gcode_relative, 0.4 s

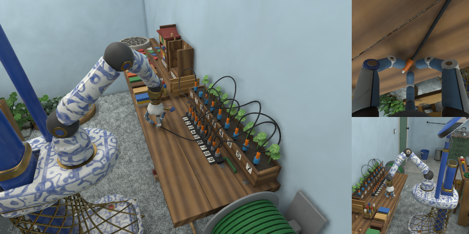R 445 174 11, -5 3 -100, -86 -51 2, 24, tips 0 -20 133, 17 10 133, -18 10 133. Base. Camera 278 -726 750, 24 76 -61, 95 -32 -3

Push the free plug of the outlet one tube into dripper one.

G91 G1 X0.1 Y0.0 Z-7.7 A0.0 B0.3 C0.1 S24.6
